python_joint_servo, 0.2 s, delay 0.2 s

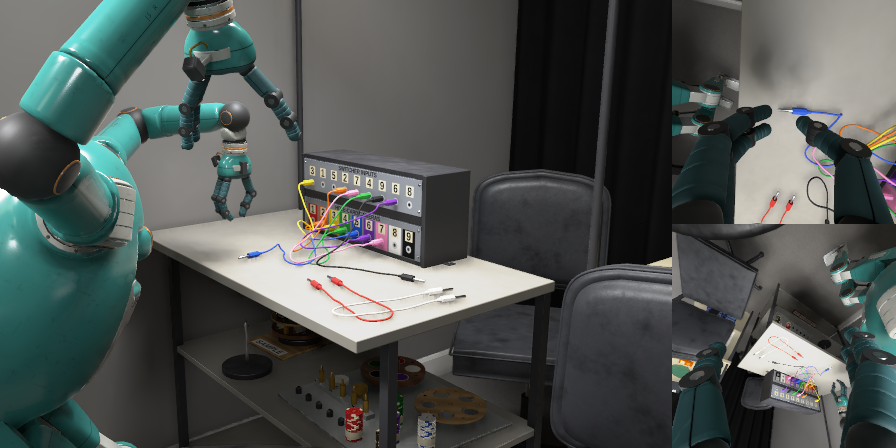R joints 107 129 -28 102 139 -115 -117, 280 -402 392, 25 25 -94, -83 55 -7, 126, tips 0 -75 146, 12 74 147, -12 74 147. L joints 77 100 -34 122 104 -98 -108, 406 356 119, -2 6 -100, 90 43 1, 27, tips 0 22 146, 12 -21 147, -12 -22 147. Torso joints 366. Base. Camera 102 -1335 490, 31 92 -23, 95 -32 0
right.servo_j([1.867, 2.248, -0.490, 1.788, 2.431, -2.007, -2.034])
right.gripper.move(0.126)
right.move_thumb(0.000, -0.075, 0.146)
right.move_index(0.012, 0.074, 0.147)
right.move_middle(-0.012, 0.074, 0.147)
left.servo_j([1.350, 1.753, -0.602, 2.126, 1.818, -1.714, -1.880])
left.gripper.move(0.027)
left.move_thumb(0.000, 0.022, 0.146)
left.move_index(0.012, -0.021, 0.147)
left.move_middle(-0.012, -0.022, 0.147)
torso.move(0.366)
base.move(0.000, 0.000, 0.000)

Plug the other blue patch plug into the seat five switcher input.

right.servo_j([1.866, 2.247, -0.487, 1.786, 2.432, -2.009, -2.033])
left.servo_j([1.419, 1.619, -0.653, 2.160, 1.658, -1.808, -2.378])
left.move_thumb(0.000, 0.022, 0.145)
left.move_index(0.012, -0.020, 0.147)
